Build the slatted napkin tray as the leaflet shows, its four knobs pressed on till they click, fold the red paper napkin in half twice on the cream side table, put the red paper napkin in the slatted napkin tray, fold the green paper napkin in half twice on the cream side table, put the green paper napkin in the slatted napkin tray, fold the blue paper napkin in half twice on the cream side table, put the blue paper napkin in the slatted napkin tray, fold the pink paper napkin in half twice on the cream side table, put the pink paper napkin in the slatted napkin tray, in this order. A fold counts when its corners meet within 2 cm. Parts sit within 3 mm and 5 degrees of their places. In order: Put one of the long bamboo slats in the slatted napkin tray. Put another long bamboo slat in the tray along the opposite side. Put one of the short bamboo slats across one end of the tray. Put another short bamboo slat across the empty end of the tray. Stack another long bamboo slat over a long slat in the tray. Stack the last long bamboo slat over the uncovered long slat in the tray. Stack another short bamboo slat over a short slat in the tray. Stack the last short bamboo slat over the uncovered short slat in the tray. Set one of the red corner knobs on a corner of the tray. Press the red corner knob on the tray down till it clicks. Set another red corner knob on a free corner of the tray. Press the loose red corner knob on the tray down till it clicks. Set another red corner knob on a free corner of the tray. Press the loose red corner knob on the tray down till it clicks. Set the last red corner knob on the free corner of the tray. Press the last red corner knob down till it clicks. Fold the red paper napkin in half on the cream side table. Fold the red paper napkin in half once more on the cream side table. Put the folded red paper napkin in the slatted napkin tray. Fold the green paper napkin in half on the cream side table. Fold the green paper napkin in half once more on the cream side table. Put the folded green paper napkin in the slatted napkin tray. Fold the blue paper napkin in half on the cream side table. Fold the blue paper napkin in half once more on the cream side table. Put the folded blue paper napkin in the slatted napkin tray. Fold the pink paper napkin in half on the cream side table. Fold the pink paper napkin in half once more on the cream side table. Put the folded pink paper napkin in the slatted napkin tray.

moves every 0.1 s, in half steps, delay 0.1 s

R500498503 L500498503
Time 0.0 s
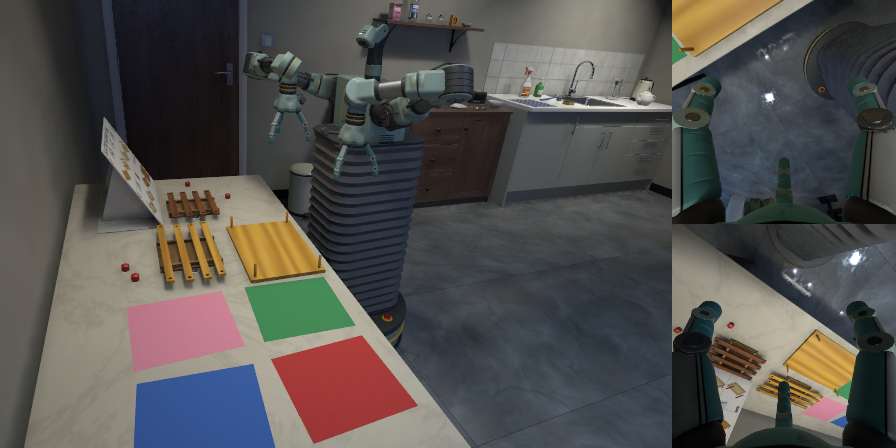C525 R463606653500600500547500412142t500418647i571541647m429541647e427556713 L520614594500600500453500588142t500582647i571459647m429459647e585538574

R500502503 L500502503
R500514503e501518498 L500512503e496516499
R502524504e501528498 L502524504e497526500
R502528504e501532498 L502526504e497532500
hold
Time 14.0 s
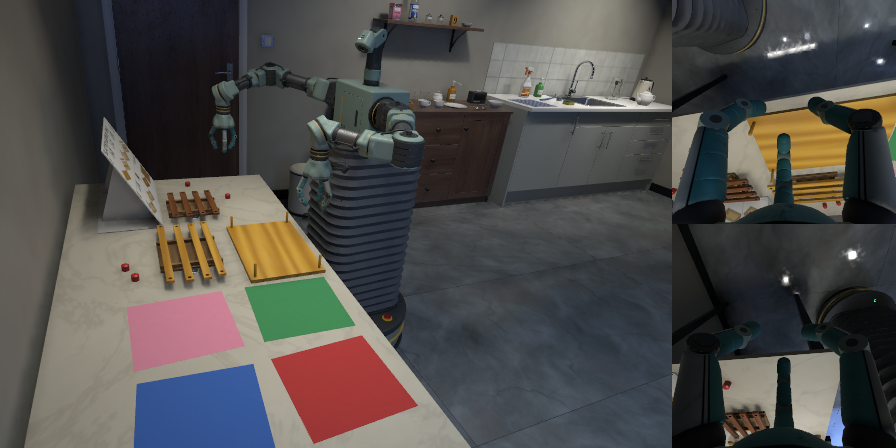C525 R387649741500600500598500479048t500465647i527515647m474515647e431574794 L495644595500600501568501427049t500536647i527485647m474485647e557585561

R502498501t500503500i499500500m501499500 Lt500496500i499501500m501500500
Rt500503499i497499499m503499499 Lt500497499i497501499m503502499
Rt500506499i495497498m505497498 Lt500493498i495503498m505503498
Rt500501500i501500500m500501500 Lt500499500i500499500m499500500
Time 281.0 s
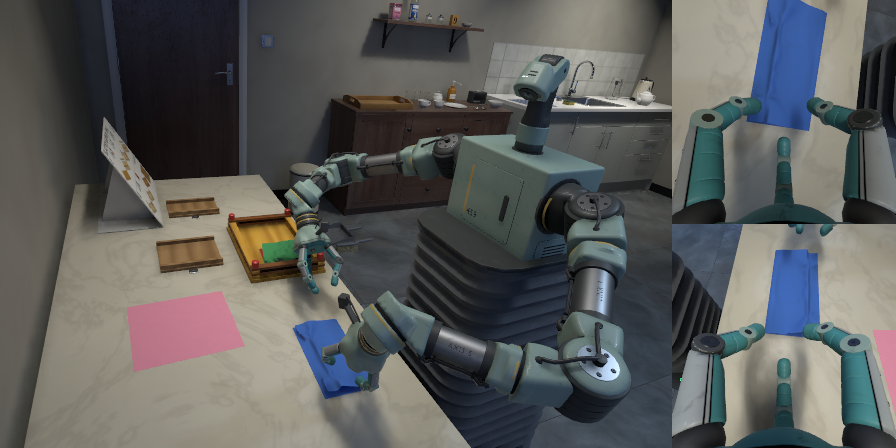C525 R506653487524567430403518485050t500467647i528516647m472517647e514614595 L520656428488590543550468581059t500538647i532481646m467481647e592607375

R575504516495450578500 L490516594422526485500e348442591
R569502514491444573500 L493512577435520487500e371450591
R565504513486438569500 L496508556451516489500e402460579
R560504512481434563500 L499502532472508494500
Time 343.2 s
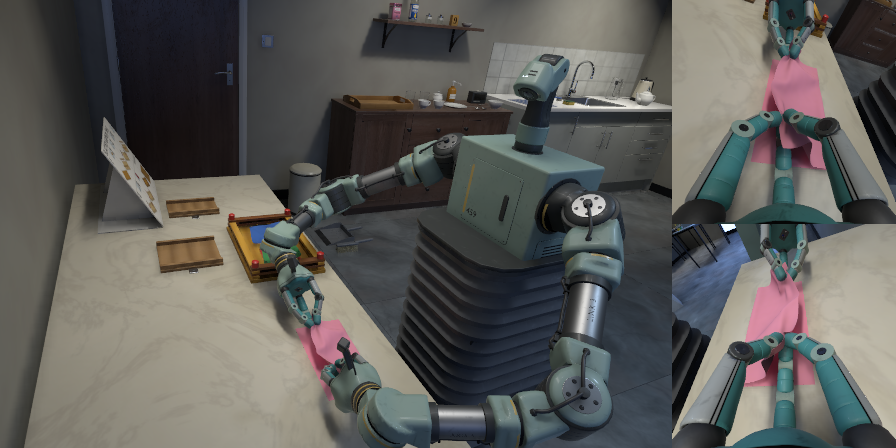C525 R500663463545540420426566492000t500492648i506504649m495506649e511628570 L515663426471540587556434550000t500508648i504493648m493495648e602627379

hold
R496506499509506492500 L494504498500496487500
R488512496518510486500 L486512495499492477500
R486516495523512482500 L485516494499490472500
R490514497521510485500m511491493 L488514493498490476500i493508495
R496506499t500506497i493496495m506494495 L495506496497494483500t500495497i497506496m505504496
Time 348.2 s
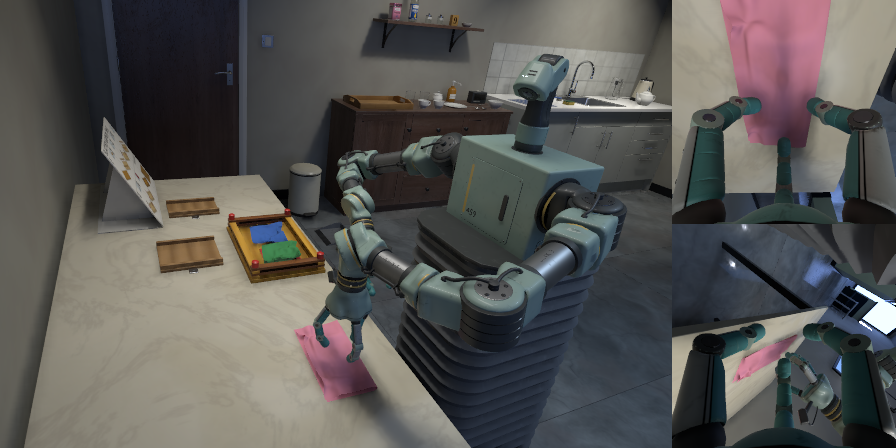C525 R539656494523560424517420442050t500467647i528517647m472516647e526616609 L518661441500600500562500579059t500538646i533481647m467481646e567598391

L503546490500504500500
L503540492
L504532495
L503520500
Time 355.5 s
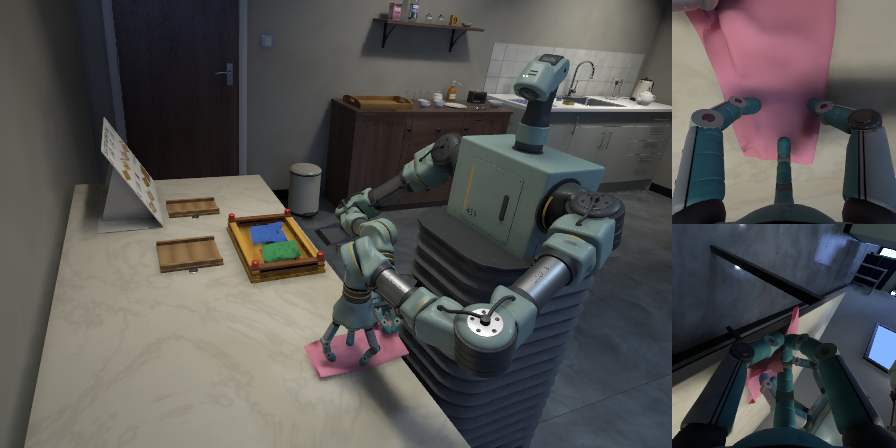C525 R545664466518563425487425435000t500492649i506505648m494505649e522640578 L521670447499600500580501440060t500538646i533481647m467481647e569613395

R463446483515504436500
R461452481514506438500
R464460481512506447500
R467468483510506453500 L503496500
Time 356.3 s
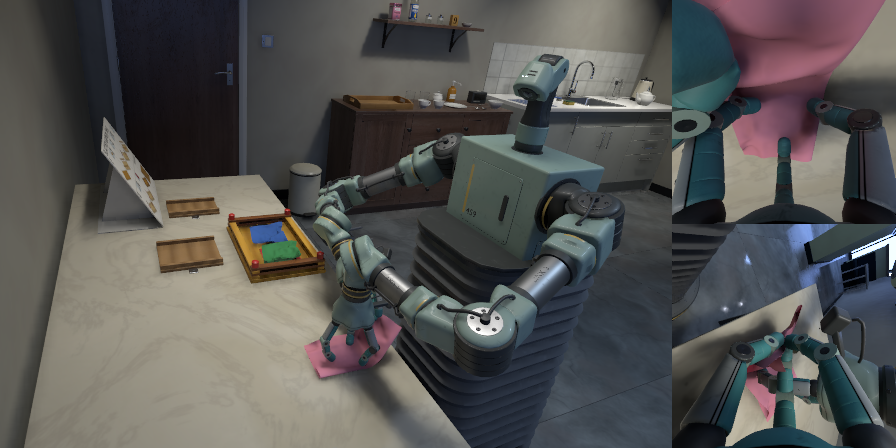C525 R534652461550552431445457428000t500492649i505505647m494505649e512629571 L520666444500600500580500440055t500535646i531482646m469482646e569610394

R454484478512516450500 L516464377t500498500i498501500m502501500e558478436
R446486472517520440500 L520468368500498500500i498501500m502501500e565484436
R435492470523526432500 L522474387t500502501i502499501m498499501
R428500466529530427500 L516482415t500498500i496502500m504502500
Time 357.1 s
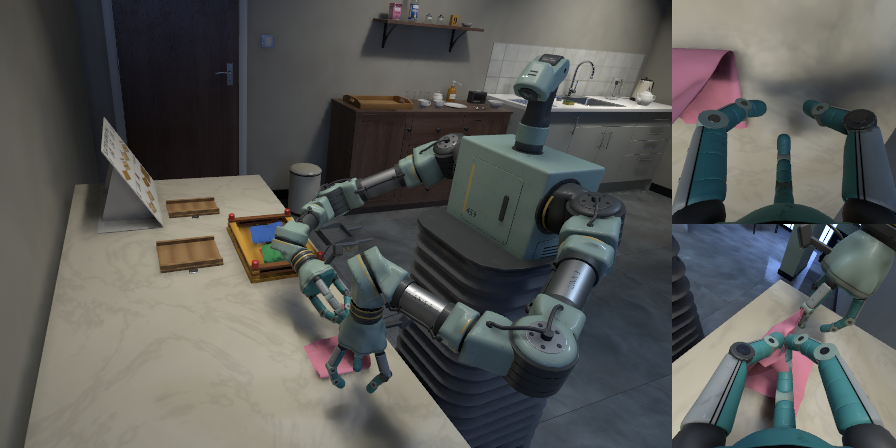C525 R514651452559532426419523446000t500492649i505506647m494505649e509628559 L524660418500600500581500441049t500533646i528484646m472484646e583606380

R446542475551532448500e503510442
R457544478550528455500 L502498504t500501500
R466544482548522466500 L499498522
R472540487543518472500e494490448 L496498546
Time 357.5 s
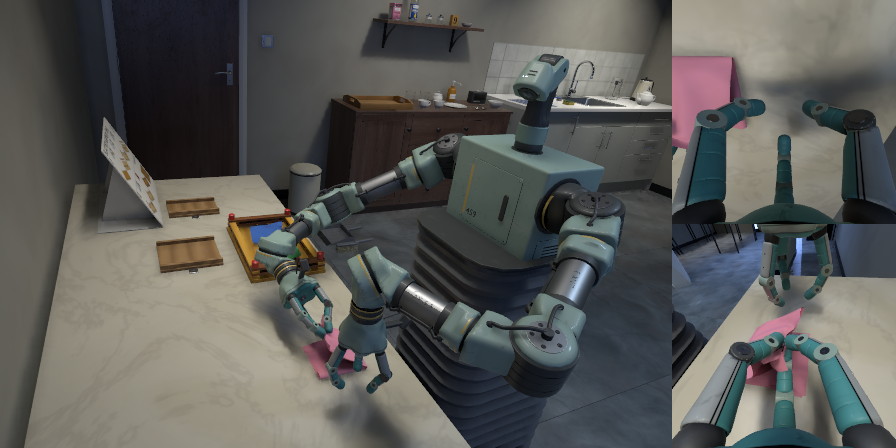C525 R505659448556536425424559472000t500492649i505506647m494505649e508628551 L524660418500600500581500441050t500533646i529484646m471484646e583606380

R478534489538514479500e496492448 L489498579
R483528493533510482500 L485498601
R489516494523506489500 L484502613
R496508499 L485510608
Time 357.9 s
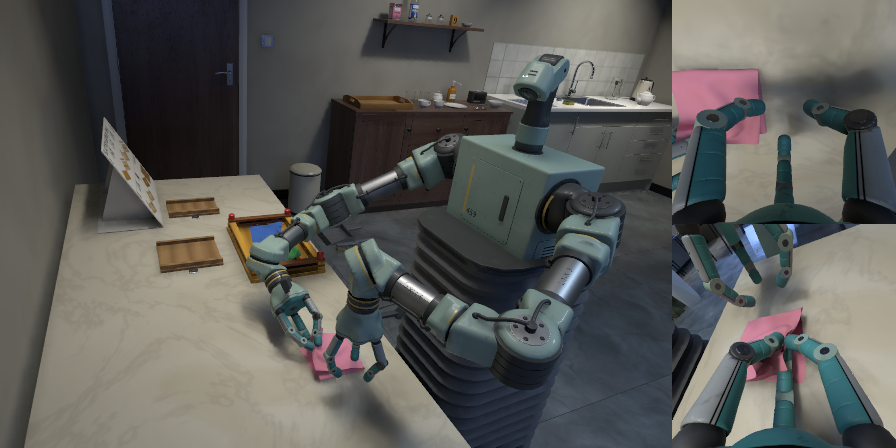C525 R501665446556544430432573492000t500492649i505506647m494505649e508626544 L522660430500600500581500441050t500533646i529484646m471484646e575605387

L488528583e458532553
L492544554
L495550526
L500544510
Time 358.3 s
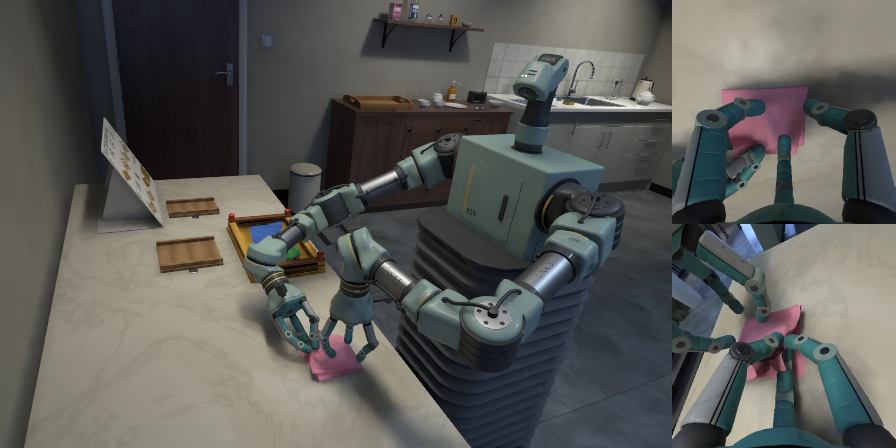C525 R500666446556546431433574494000t500492649i505506647m494505649e508626543 L519665443500600500581500441050t500533646i529484646m471484646e569611394

L500526503
hold
hold
Lm500499501
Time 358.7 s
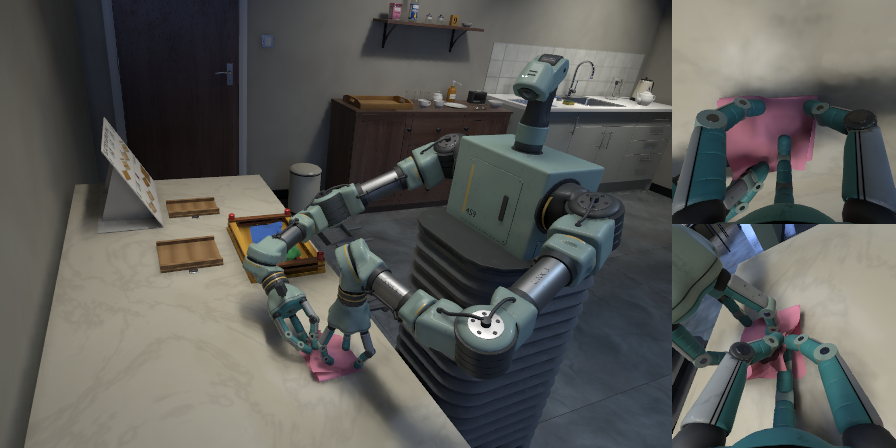C525 R500666446556546431433574494000t500492649i505506647m494505649e508626543 L519670444500600500581500441050t500533646i529484646m471484646e569613395

Li500499501
hold
L503500500t500499501
R503496500t500509495i494494495m510493493
R503492500t500502497i500497498m503497496
R503490500t500494497i507501499m494502497 Lt500500499
R503488500t500492498i510503500m491504498
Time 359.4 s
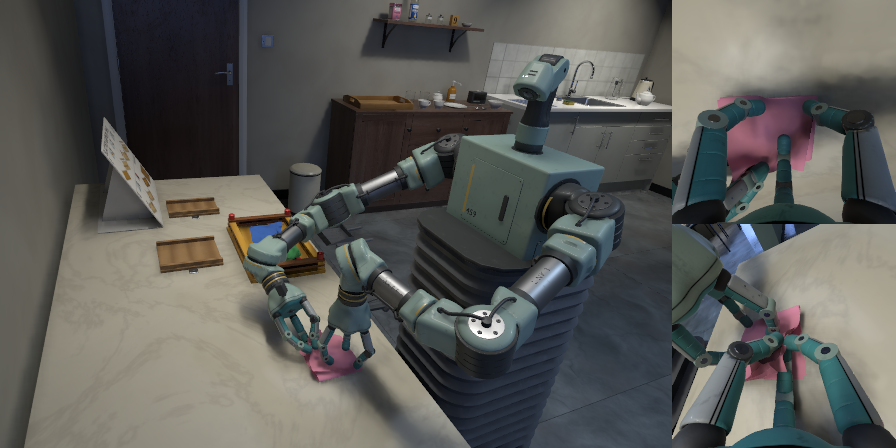C525 R500665445556546431433574494002t500490647i507505646m493504647e508626543 L519670444500600500581500441050t500533647i528484647m472483647e570613395

R498490509t500492499i509504500m491505499
R491492518t500496500m495503500
R478494536i502501500
R468496551e501504518
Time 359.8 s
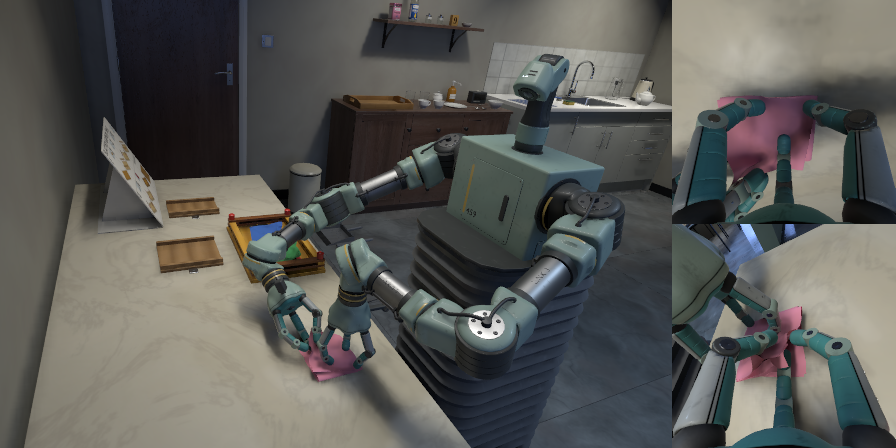C525 R499665448556546431433574495018t500483646i515509646m485509646e507625545 L519670444500600500581500441050t500533646i528484647m472483647e570613395

R460494565e501504523
R458488571e502506524
R462464569500500503500t500491500i508505500m492505500e495492534 Li501499500
R473426560500500507500t500483500i514508500m485508500
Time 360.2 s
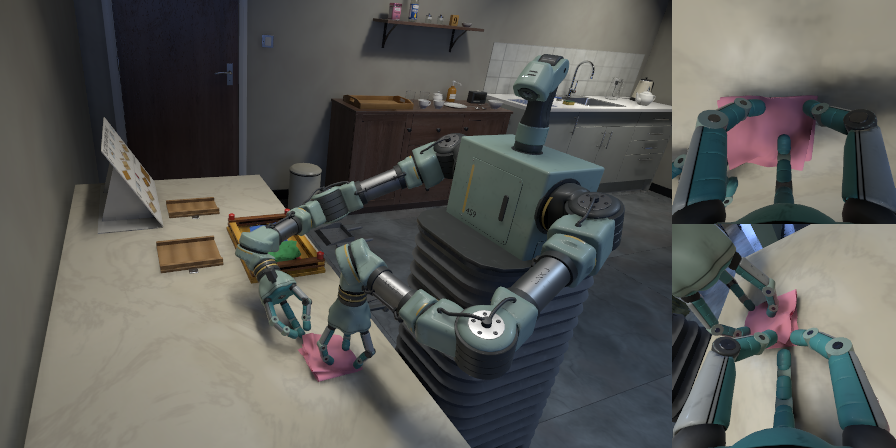C525 R491662460555546431432573495027t500478646i518511646m482511646e507626551 L519670444500600500581500441050t500533646i528484647m472484647e570613395

R499412549501498523500 L503490500
R530430544503496542500m491505500 L503472500
R558464543505492561500 L502454501500504500500t500505500i505496500m495497500
R577486544506488576500 L497442500500518500500i504498500m496498500
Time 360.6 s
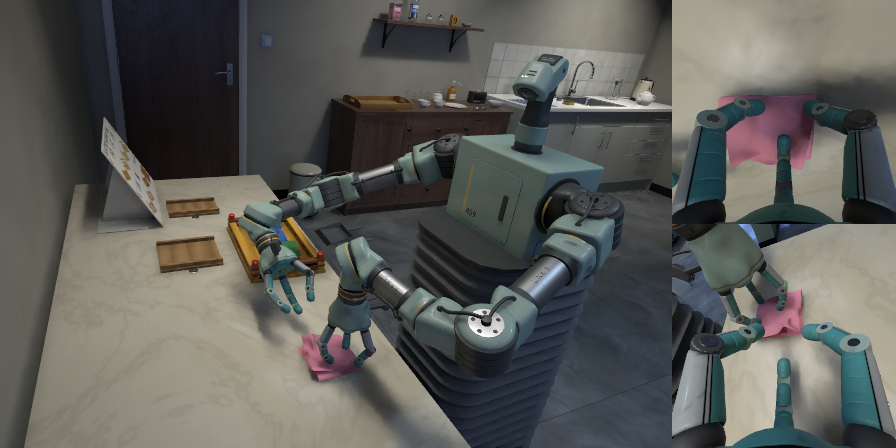C525 R493652466547557432420559495051t500466646i528516646m471517646e506620565 L519667444500600500581500441052t500534646i530483647m471483647e569611394

R588496545507484585500 L492444501500538500500
R596500546506478589500e515488571 L486460499500558500500
R597502544506472589500e515496553 L482476501500574500500
R591502542503462584500 L480488500500582500500
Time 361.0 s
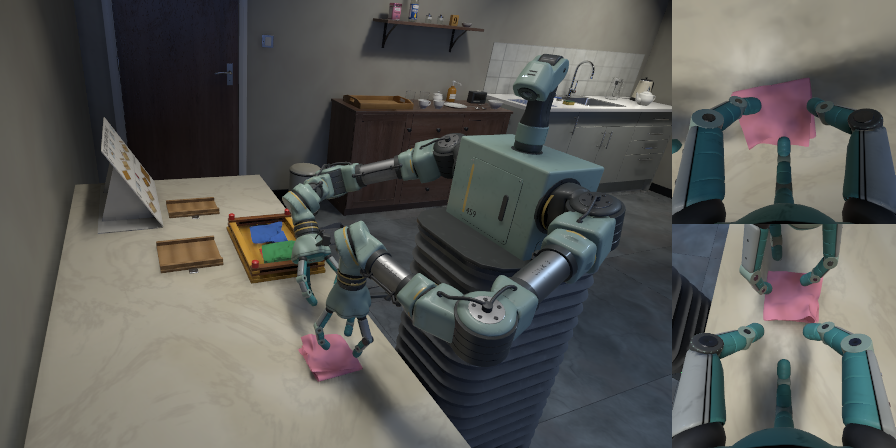C525 R507653474520576439402515486052t500466646i529517646m470517646e508618579 L517660444500600500562500422059t500538646i533481647m468481647e567607395

R583502542497452578500 L479494502500586500500t500505501i505497500m495497500e489526524
R574504537490440567500 L478494499500586500500t500508501i507496500m493496500e491528526
R565506536483432560500 L477498501500582500500t500507500e490528527
R559504531478426553500 L478506499500572500500e493532527
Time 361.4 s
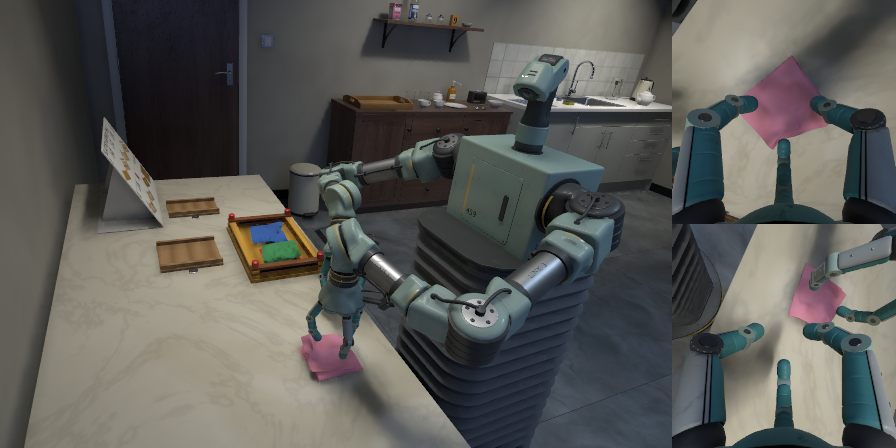C525 R520654481506578438416470454052t500466646i529517646m470517646e512620585 L512659444500600500513500401073t500545647i539478647m462478647e565611399

R555504530475424551500 L478522496499556502500
R553504529475424551500 L479540492499534502500
R553504529472426551500 L480552490
R553504529471428553500 L483550490
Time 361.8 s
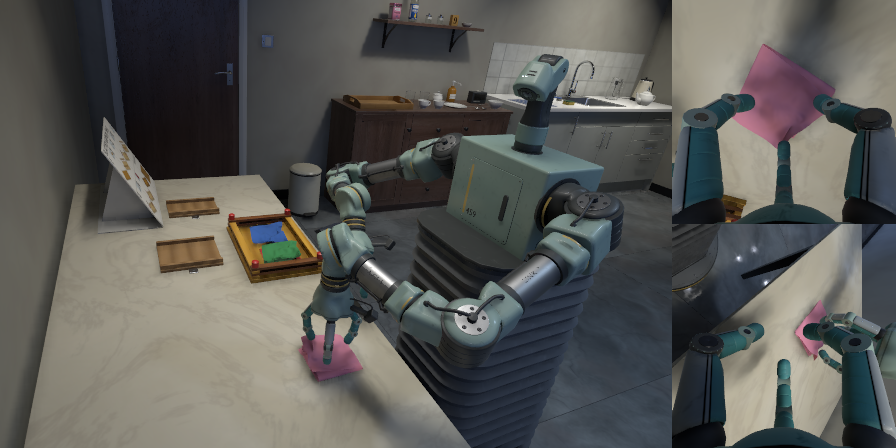C525 R529655486512571431454442432052t500466646i529517646m470517646e518622595 L509666443500600500493500400075t500546646i539477647m461477647e565617403

R551504528470430555500 L488540493
R550504527468434556500 L494522495
R547504524469442552500 L500508497502498501500
R540502520473454543500 L508500499500490500500
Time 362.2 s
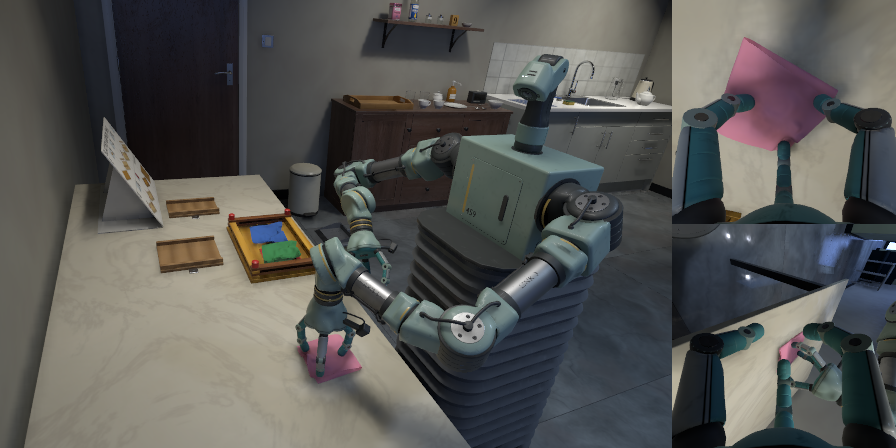C525 R537656491518563425500423436052t500466646i529517646m470517646e525622604 L507670442500600500493500400075t500546646i540477647m462477647e566621405

R528502513482468531500 L520500500500478500500
R517500507490480517500 L532500504500462500500m499500500
L544500505500450500500
L554500508500438500500e520496473
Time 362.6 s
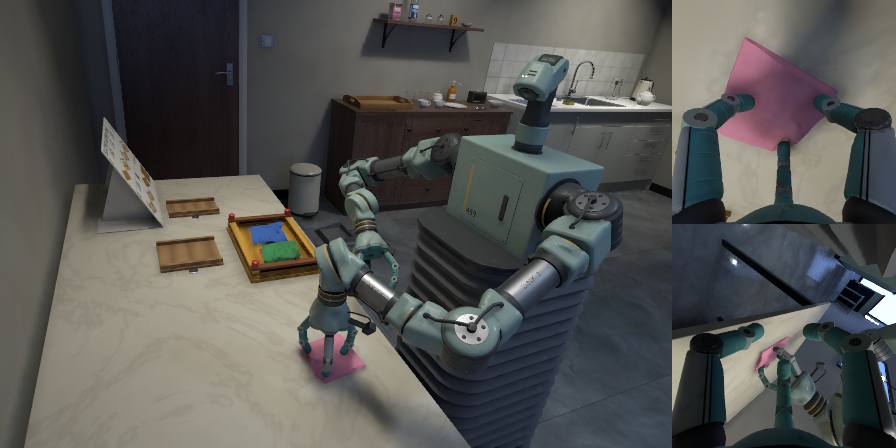C525 R539656492521560423515420442052t500466646i529517646m470517646e528622607 L512670443500600500514500401075t500546646i539478646m460477647e567620402

L560500510500432500500e521494471
L563500512500428500500e521494471
L563500512501428498500e519490471
L565500513501426498500e517488473
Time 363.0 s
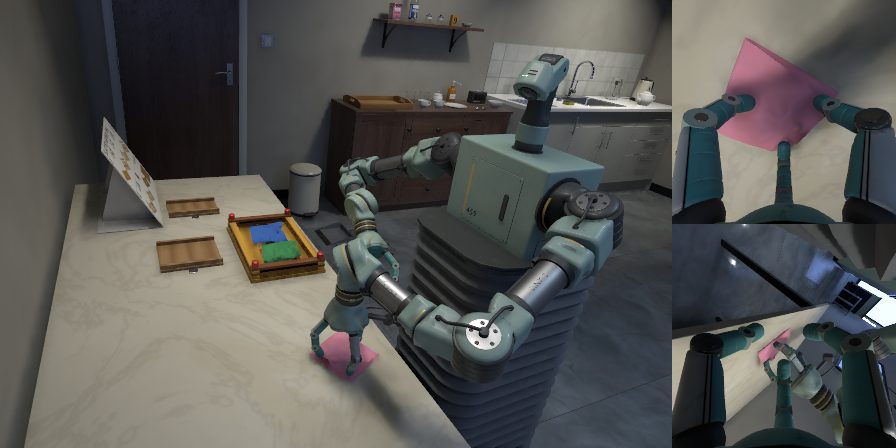C525 R539656492521560423515420442052t500466646i529517646m470517646e528621607 L520670445499600500547500412075t500546646i539478646m460477647e571619397

L566500514500426497500e515484473
L567500517500426497500i501499501e512482477
L569500518500428497500e511484478
L567500520501428498500e511486481
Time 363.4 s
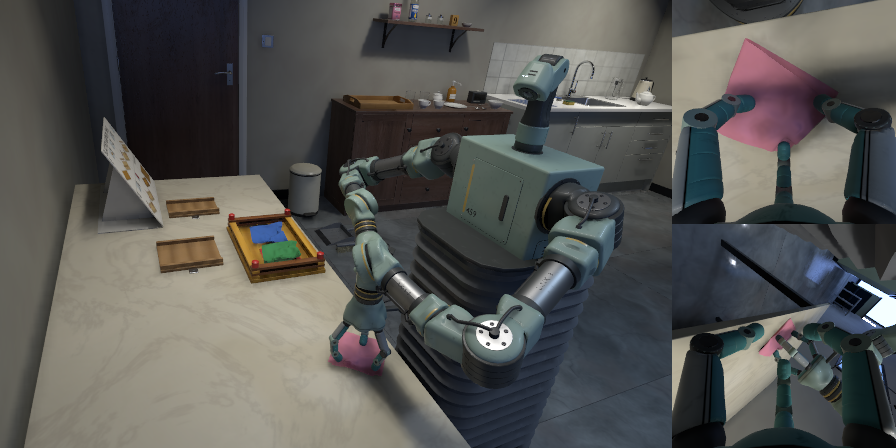C525 R539656492521560423515420442052t500466646i529517646m470517646e528622607 L531670448500600500581500442075t500546646i539477647m460477647e573616392

L567500520500428500500m501501500e509486484
L565500520500430500500i502500500e507486488
L559500518498436499500e503490492
L548500516500450497500e501492496
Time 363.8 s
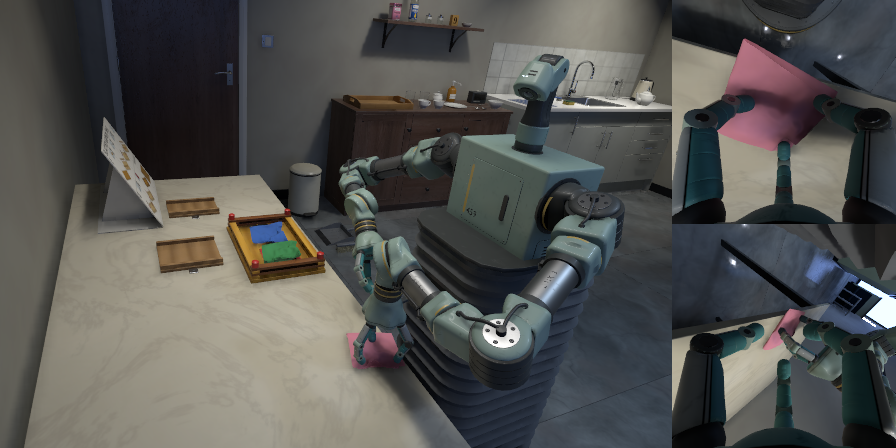C525 R539656492521560423515420442052t500466646i529517646m470517646e528621607 L540670450499600500596501473075t500546646i539476647m461477647e575613390

R505500494 L535500513501464498500
R511502478 L522500507501480498500
R521510458 L512496504
R532520429500504503500 L507482498i501501500
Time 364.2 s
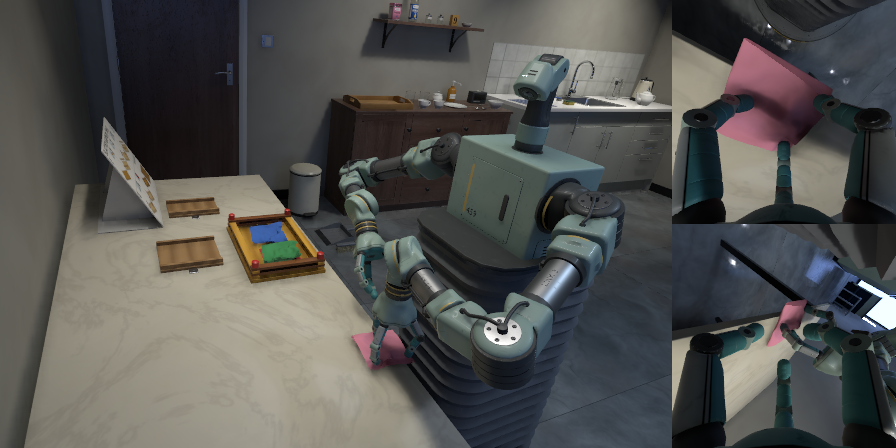C525 R541657489521560423515420442052t500466646i529517646m470517646e527624605 L544670452500600500599500488075t500546646i540477647m461477647e575613389

R539534414502510501500 L507464490500502500500t500495500i497503500m504503500
R532550419502524501500 L508446469500510500500t500488500i490506500m510506500
R521560441500534500500 L514440444500520500500t500488500i489506500
R511558466500536500500 L519446410500534500500t500498500i497501500m503502500
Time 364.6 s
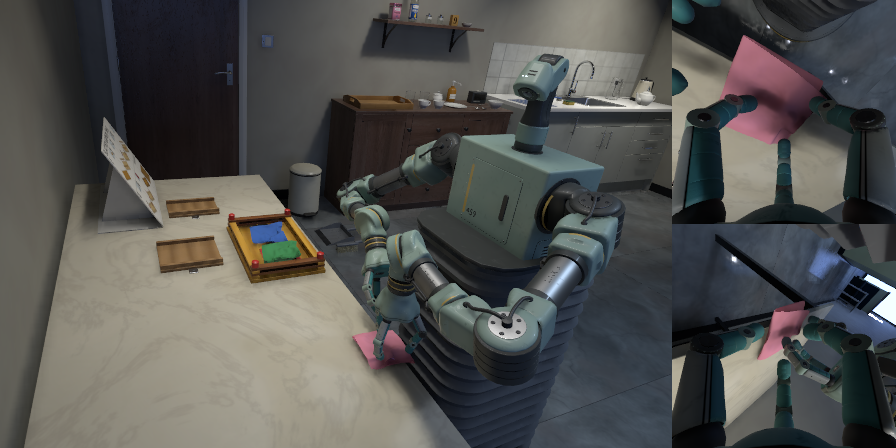C525 R545664477513561422509421440052t500466646i529517646m470517646e529640591 L545663448500600500599500484058t500536646i533481647m468482647e576607385

R503544482499528502500 L525460389500544500500t500495499i492504498m508504498e588484431
R502526491499518502500 L525472379500550500500t500499500i498501500m502501500e603498432
L522478382500548500500t500494499i494504499m506503499e599504444
L517482403498540499500t500501501i501500501m499499501
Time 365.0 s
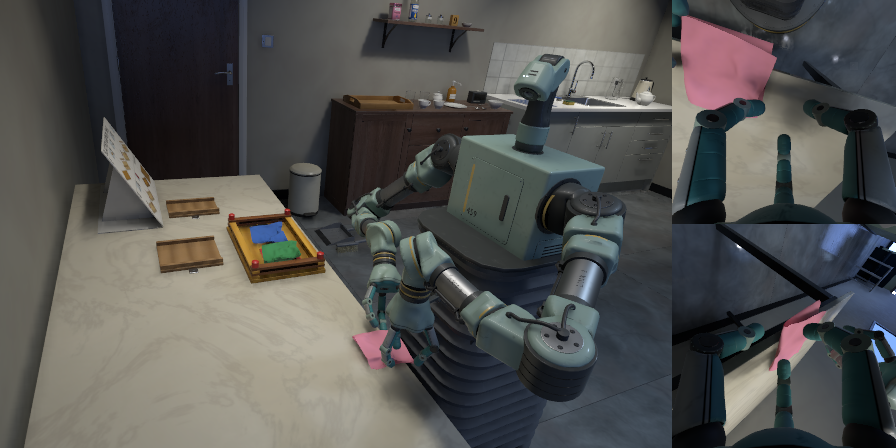C525 R545671474502560420502420440052t500466646i529517646m470517646e537648590 L549657427500600501590501457047t500532646i527484646m473485646e591604374

L514486431498528499500t500500501i500500501
L507492463498516499500
hold
L502498497
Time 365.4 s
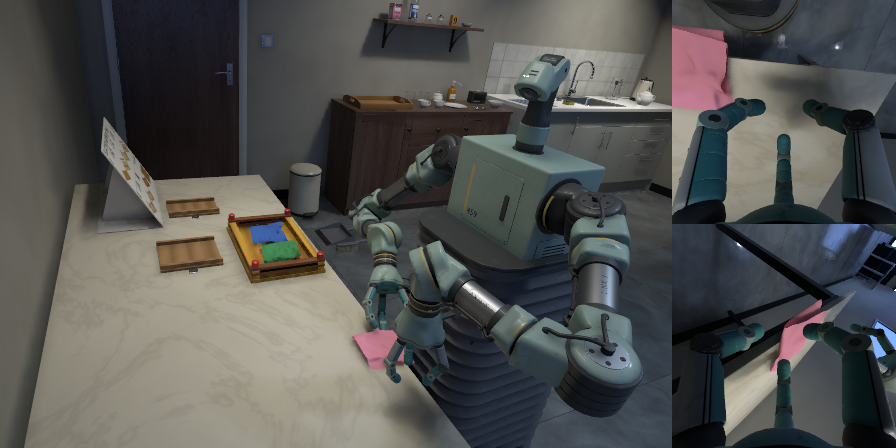C525 R545671474502560420502420440052t500466646i529517646m470517646e537648590 L550656420500600500586500448049t500533647i528484647m472483647e599604371

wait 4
R500498503 L500496503
hold
hold
hold
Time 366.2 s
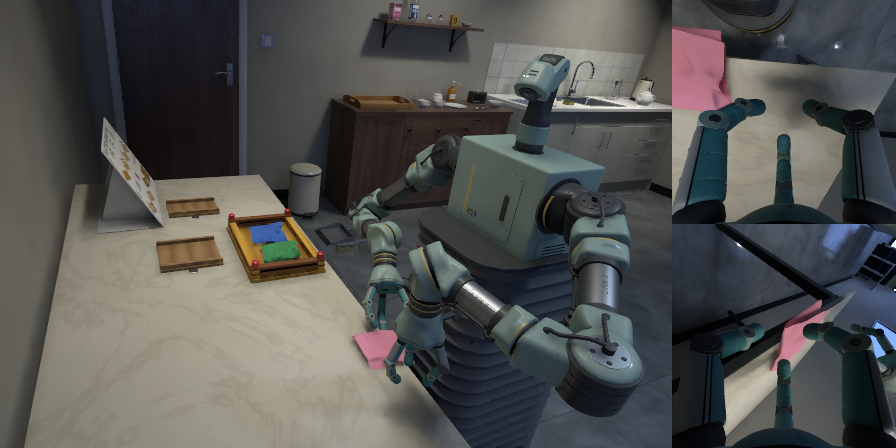C525 R545671474502560420502420440052t500466646i529517646m470517646e537648590 L550656420500600500586500448049t500533647i528484647m472483647e598603371

R503498500
R505498486
R507496470
R512496457
R516496455t500504500i497498500m503498500
